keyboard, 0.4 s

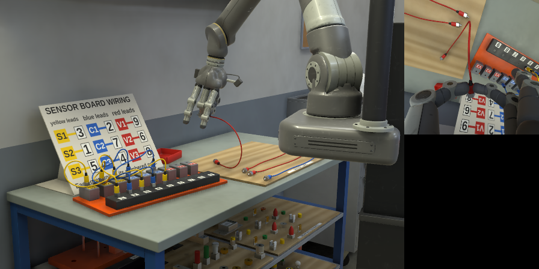R 15 293 1760, -16 98 7, -38 1 -92, 6, tips 0 -17 157, 30 95 176, 0 12 160, -30 95 176. Base. Camera 506, 0 20 98, 100 -1 0

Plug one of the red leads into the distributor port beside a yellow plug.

> d5 f74 s57 q36 l12 x6
